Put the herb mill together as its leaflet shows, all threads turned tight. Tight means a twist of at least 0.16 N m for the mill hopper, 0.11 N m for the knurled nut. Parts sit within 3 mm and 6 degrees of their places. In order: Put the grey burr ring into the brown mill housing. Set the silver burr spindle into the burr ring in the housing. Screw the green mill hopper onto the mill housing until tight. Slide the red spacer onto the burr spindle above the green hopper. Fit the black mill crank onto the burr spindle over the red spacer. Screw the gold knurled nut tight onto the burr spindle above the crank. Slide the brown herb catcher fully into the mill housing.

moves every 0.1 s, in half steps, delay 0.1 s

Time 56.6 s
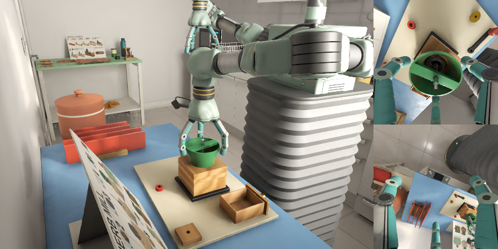C522 R514535549500600500536500407142t500418647i571541647m429541647e528501612 L512591431500600500486500599112t500564646i555468647m445468647e562518383

L502498498500434500500
L502498498
hold
hold
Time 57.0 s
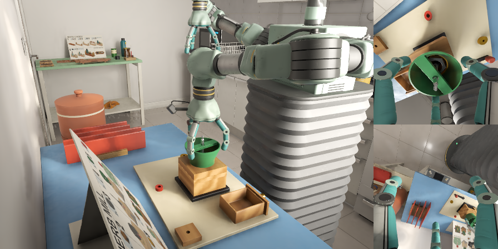C522 R514535549500600500536500407142t500418647i571541647m429541647e528501612 L512591431500600500451500587112t500564646i555468647m445468647e563520382

hold
Lt500495500i496502500m503502500
Lt500488500i490506500m510506500
Lt500496501i495503501m505503501
Lt500501500i498501500m502501500
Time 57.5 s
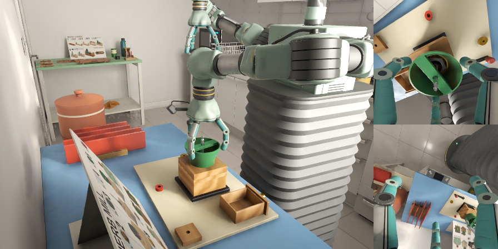C522 R514535549500600500536500407142t500418647i571541647m429541647e528501612 L512591431500600500450500587103t500559646i552470647m448470647e563521382

Lt500502500i496503500m504502500
Lt500494500i488507499m511507499
Lt500488500i482511499m518510499
Lt500487500i481511498m519510498
L502496500500506500500
L502496500500534500500t500489500
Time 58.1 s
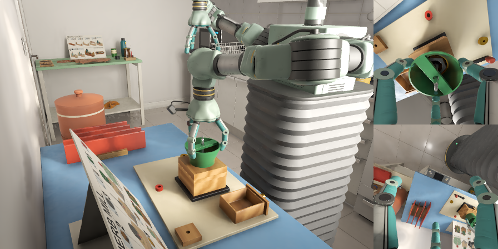C522 R514535549500600500536500407142t500418647i571541647m429541647e528501612 L512592430500600500450500587096t500557647i548472647m452473647e563521382

L504496500500570500500
L504496500500610502500
L504496500500636502500
L504496500500650500500
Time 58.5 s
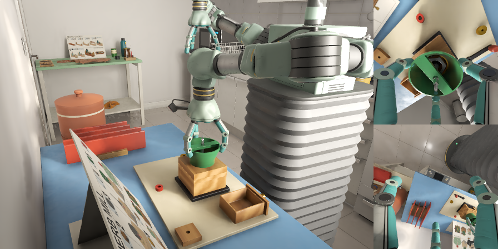C522 R514535549500600500536500407142t500418647i571541647m429541647e528501612 L512592431500600500477500597096t500557647i548472647m452473647e563519382

L504496500500654500500
L504496500500644500500
L504496500500626500500
L504496500500598502500
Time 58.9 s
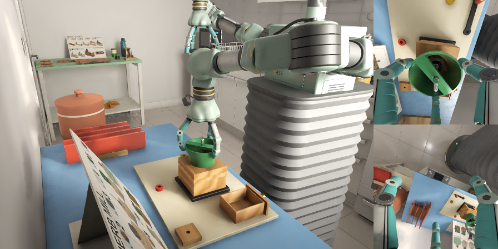C522 R513535549500600500536500407142t500418647i571541647m429541647e528501612 L512592431500600500555500584096t500557647i548472647m452472647e562515383

L504496500500576500500
L504496500500562500500
L504496500500554500500
L504496498500552502500
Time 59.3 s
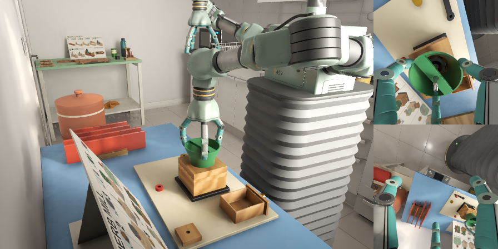C522 R513535549500600500536500407142t500418647i571541647m429541647e528501612 L512592431500600500587500549096t500557647i547471647m451473647e562513384

L504496498500548502500
L504496498500536500500i484512499m520508499
L504496498500522500500i484514499m520505499
Li486517499m522502499
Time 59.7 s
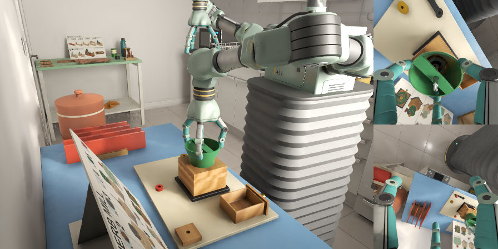C522 R513535549500600500536500407142t500418647i571541647m429541647e528501612 L512592431500600500597500526096t500557647i546468646m450476646e562512384

Li487519498m522500498
hold
Li488521498m522499498
hold
Lt500492500i488512499m515503499
L504494500t500497500i497505500m505500500
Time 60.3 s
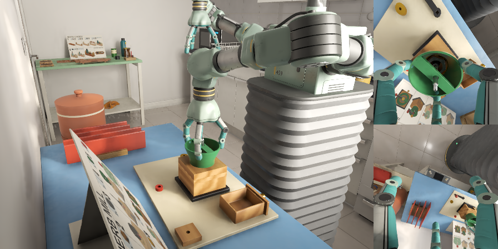C522 R513535549500600500536500407142t500418647i571541647m429541647e528501612 L512592430500600500597500524096t500557647i546468647m451475647e562512384

Lt500501500i500499500m499500500
Lt500502500i502499500m498499500
Lt500503500i503499500m498499500
Lt500504500i504499500m497498500
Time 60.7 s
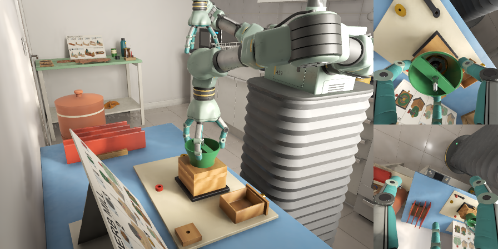C522 R514535549500600500536500407142t500418647i571541647m429541647e528501612 L513592431500600500598500522101t500559647i548466646m448475647e562512384

L502496500t500505500i507500500m495494500
Li506501500m495493500
Lm498495500
Li502501500
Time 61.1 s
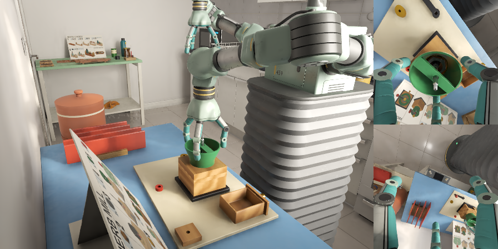C522 R514535549500600500536500407142t500418647i571541647m429541647e528501612 L513591431500600500598500521112t500564647i554466647m444469647e562512385

L504496498i501501500
L504482498m501500500
L502460498
L494430501500492500500
L477412506500482500500
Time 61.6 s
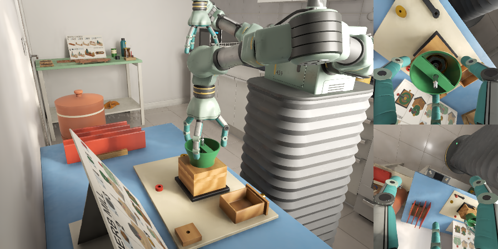C522 R513535549500600500536500407142t500418647i571541647m429541647e528501612 L513589431500600500598500521112t500564647i555468647m444468647e562510385

L438426518500462500500
L397458527500444500500
L371510526500428500500
L366556518500420500500
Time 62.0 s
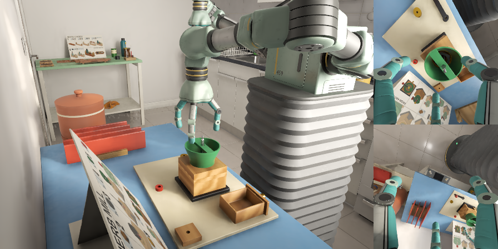C522 R514535549500600500536500407142t500418647i571541647m429541647e528501612 L505578433500600500593500536112t500564647i555468647m444468647e559505390

L382598497500416500500
L406624477500416502500
R506496497 L436634458500422502500
L463630448500432504500
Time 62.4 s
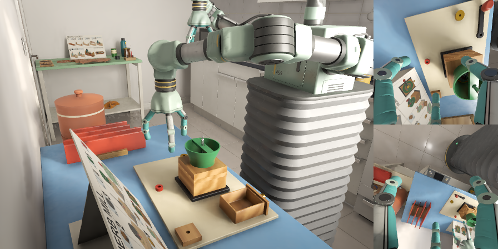C522 R513535549500600500536500407142t500418647i571541647m429541647e528501612 L485590434501600500569499573112t500564647i555468647m444468647e547516404

L485608448500450502500
L498582458498466502500
L503548472498482502500
hold
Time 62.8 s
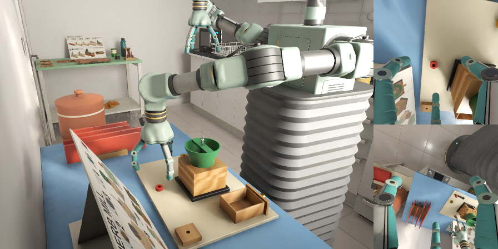C522 R514535548500600500536500407142t500418647i571541647m429541647e528501612 L479608427501600501542499591112t500564647i555468647m444468647e544530406

L505506494500496502500
hold
hold
L504498498
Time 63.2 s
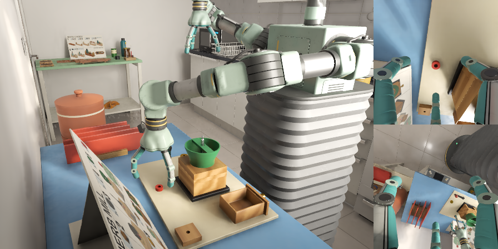C522 R514535549500600500536500407142t500418647i571541647m429541647e528501612 L479611425500600500539500592112t500564647i555468647m444468647e545532405

L504500498t500492500i493504500m507504500
L504504498t500488500i490506500m510505500
L504508498i490506500m510505500
L504510498t500493500i490506500m510506500
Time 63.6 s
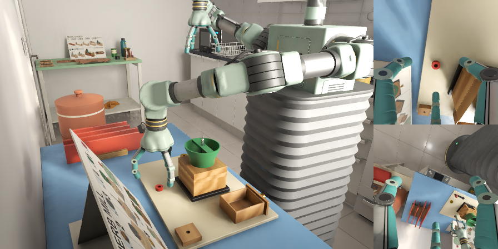C522 R514535549500600500536500407142t500418647i571541647m429541647e528501612 L480612425500600500539500592100t500558647i550471647m449471647e545532405

L504512500i490506500m510506500
L504512500t500496500i490506500m510506500
L504512498t500495500i490506500m510506500
L504510498t500490500i490506500m511506500
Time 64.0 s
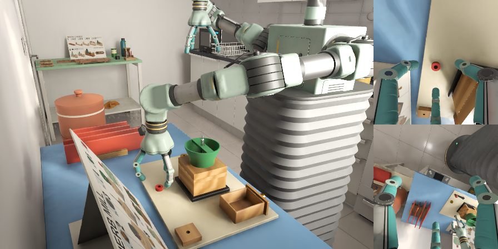C522 R514535549500600500536500407142t500418647i571541647m429541647e528501612 L480614425500600500539500592078t500551647i539477647m461477647e545534405

L504512498t500488500i490506500m511506500
L504512498t500488500i491505500m506504500
L504514498t500487500i496503500m505503500
L504516498t500498499i498501499m503502499
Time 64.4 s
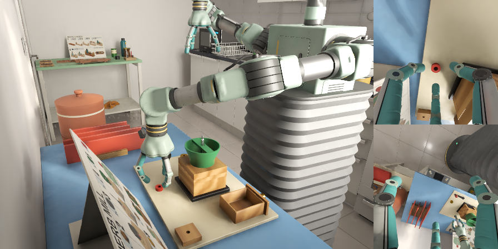C522 R514535549500600500536500407142t500418647i571541647m429541647e528501612 L480616425500600500539500592052t500538647i527484647m472484647e545535406

L504522500t500495499i493504498m509505498
L504530500t500498500i499500500m501501500
L504530498t500494499i496502499m504502499
L504522498t500498500i502499501m498498501
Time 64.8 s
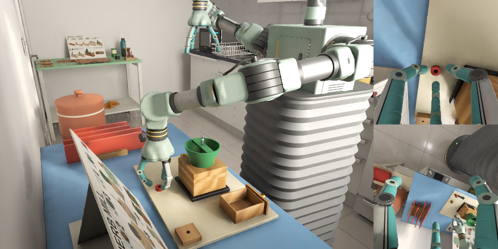C522 R514535549500600500536500407142t500418647i571541647m429541647e528501612 L480620425500600500539500592039t500531646i522487646m478488646e544538407

Lt500499500i498501500m501501500
Lt500499501i502499501m498499501
hold
Lm497499500
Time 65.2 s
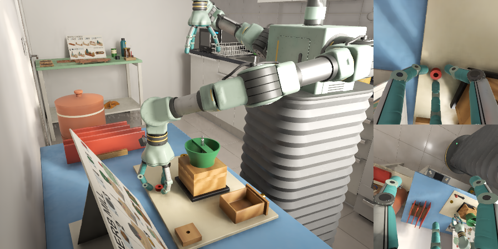C522 R514535549500600500536500407142t500418647i571541647m429541647e528501612 L480623425500600500539500592038t500528647i523486646m478487646e544540407

Lt500496500i497502500m503502500
Lt500488500i490506500m510506500
Lt500487500
Lt500493500i495503500m505503500
Lt500496498i494503498m505503498
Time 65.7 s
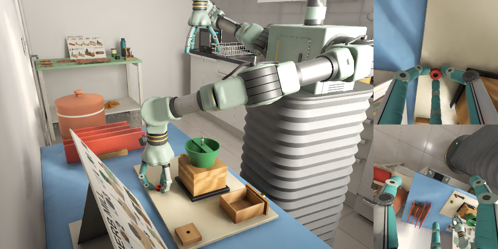C522 R514535549500600500536500407142t500418647i571541647m429541647e528501612 L480623425500600500539500592023t500519647i517490647m483491647e544540407

Lt500494496i491505495m509505495
L502496498t500491496i489507494m511506494
L504480498i490506495
L504458500t500493497
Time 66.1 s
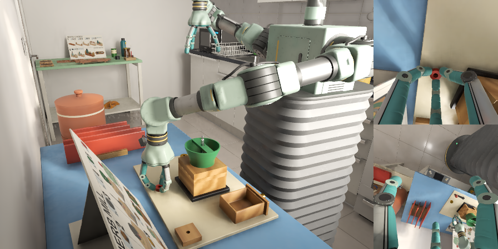C522 R513535549500600500536500407142t500418647i571541647m429541647e528501612 L480623425500600500539500592018t500517646i515491646m485492646e544540407

L506424501i490505495
L512392501
L522366502
L534350503
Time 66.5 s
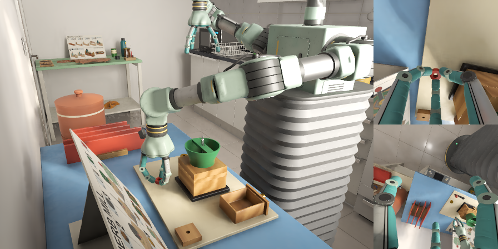C522 R513535549500600500536500407142t500418647i571541647m429541647e528501612 L480614425500600500539500592018t500517646i515492646m485491646e545533405

L552344507
L569348510
L591360514e555408447
L609376516
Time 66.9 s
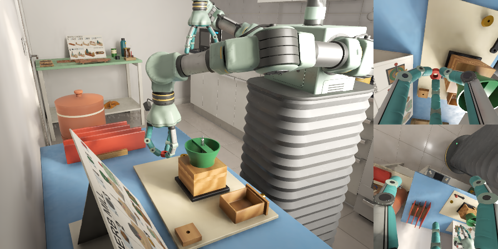C522 R514535549500600500536500407142t500418647i571541647m429541647e528501612 L486591426499600500539500592018t500517646i515492646m485491646e550516398

L623406519
L625440519
L603482515
L573512511
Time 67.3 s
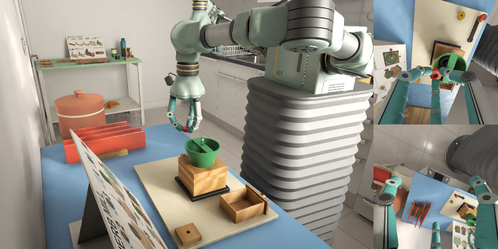C522 R514535549500600500536500407142t500418647i571541647m429541647e528501612 L503574429499600500539500592018t500517646i515492646m485491646e561505388

L540520506i490504495m510507495
L518516504
hold
hold
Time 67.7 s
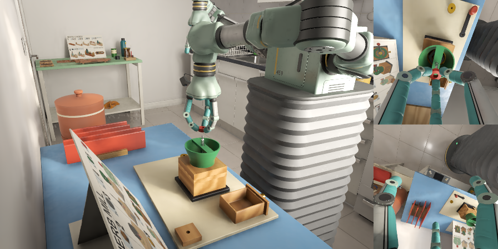C522 R514535549500600500536500407142t500418647i571541647m429541647e528501612 L512576430499600500539500592018t500517646i515491646m485492646e565505384

hold
L504498498
hold
hold
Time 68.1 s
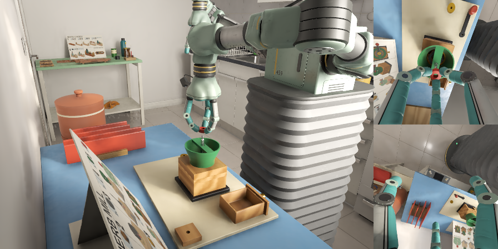C522 R514535549500600500536500407142t500418647i571541647m429541647e528501612 L512576431500600500539500592018t500517646i514491646m485492646e565505384

L502508498500500498500
L502518500500500496500
L504528500
L504532500
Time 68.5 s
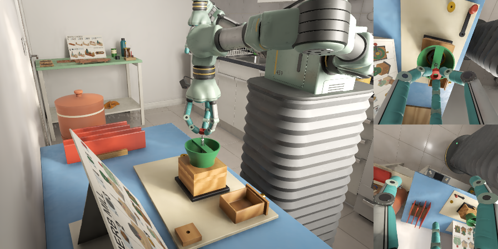C522 R514535549500600500536500407142t500418647i571541647m429541647e528501612 L512578430501600500539499592018t500517646i514491646m485492646e564506384

L504530500
L504528500
L504524500
L502522498
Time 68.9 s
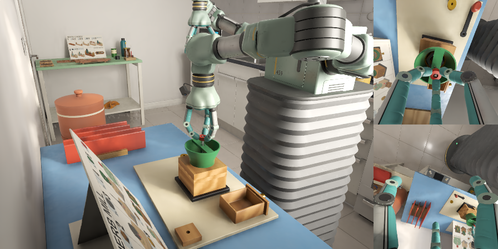C522 R514535549500600500536500407142t500418647i571541647m429541647e528501612 L512583431502600500539499592018t500517646i514491646m485492646e563509384

L502520498i491504496m511505494
L502520498
hold
hold
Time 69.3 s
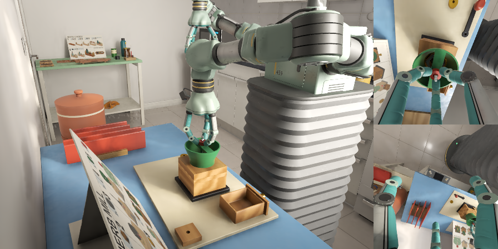C522 R514535549500600500536500407142t500418647i571541647m429541647e528501612 L512587431502600500539499592018t500517646i515491646m485492646e563511384

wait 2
Lt500496499i495502498m505503498
Lt500501500i499500500m500501500
Lt500502500i501499500m499499500
Lt500503500i502499500m498499500
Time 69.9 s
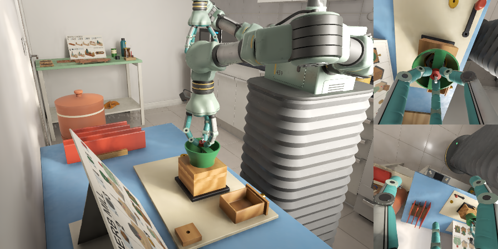C522 R514535549500600500536500407142t500418647i571541647m429541647e528501612 L512587431502600500539499592019t500517646i515491646m484491646e562512384

Lt500503500i503498500m497498500
Lt500507500i507496500m493496500
Lt500507500m493495500
hold
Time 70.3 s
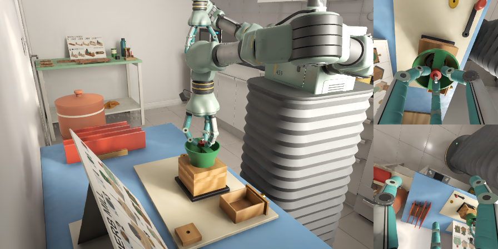C522 R514535549500600500536500407142t500418647i571541647m429541647e528501612 L512587431502600500539499592027t500522646i518489646m481490646e562512384

Li503499500
Lt500501500
L504488498
L504474498
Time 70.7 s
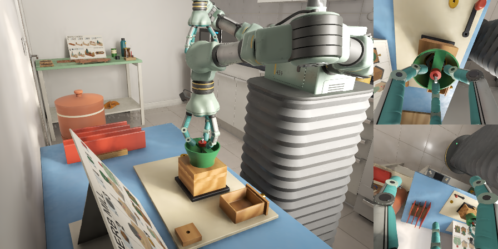C522 R514535549500600500536500407142t500418647i571541647m429541647e528501612 L512587431502600500539499592039t500527646i524486646m476486646e562512384

L504454504500496500500
L503436512500490500500
L506442541500470500500
L507470579500440500500
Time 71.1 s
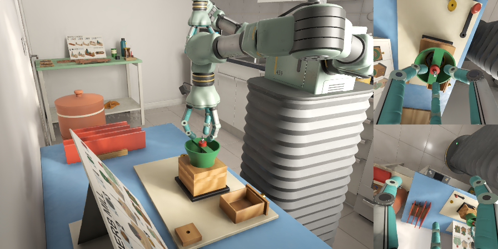C522 R514535548500600500536500407142t500418647i571541647m429541647e528501612 L512581432502600500536499593039t500527646i524486646m476486646e563509385

L510506613500410500500
L510534627498388500500
L510548627498376500500
L511556623500368500500
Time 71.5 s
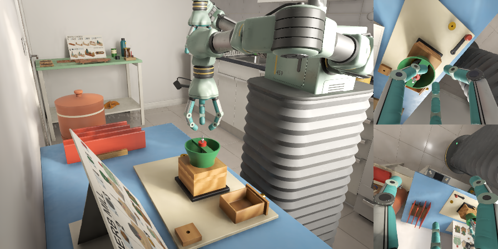C522 R514535549500600500536500407142t500418647i571541647m429541647e528501612 L513581448501600500490500600039t500527646i524486646m476486646e557509392

L511562620500366502500
L511568620500364502500
L512574614500372502500
L511578603500384502500
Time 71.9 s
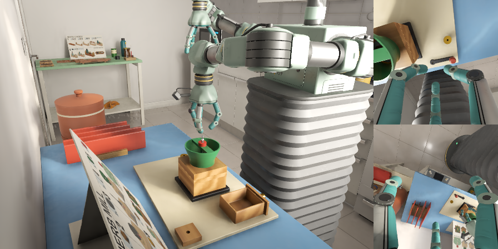C522 R514535549500600500536500407142t500418647i571541647m429541647e528501612 L515591467501600500427501568039t500527646i524486646m476486646e547519403

L508574583500406502500
L507564557500432500500
L505548533500456500500
hold
